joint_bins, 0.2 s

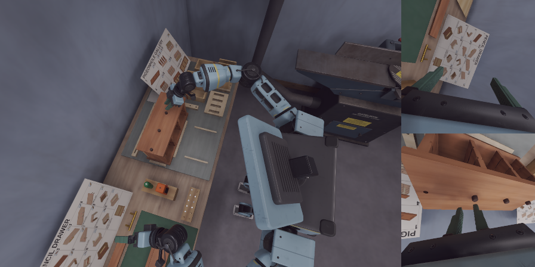R joints 125 41 -99 74 99 -56 2, 693 -248 270, 54 30 -79, -50 87 0, 24. L joints 110 64 -72 114 40 -81 -23, 597 383 342, 84 28 -46, 43 15 89, 110. Torso joints 461. Base. Camera 338 213 1182, 13 -36 -92, -96 -28 -3

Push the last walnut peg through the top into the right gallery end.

124 141 133 120 136 123 104 56 127 128 127 128 127 129 129 255 129 128 128 128
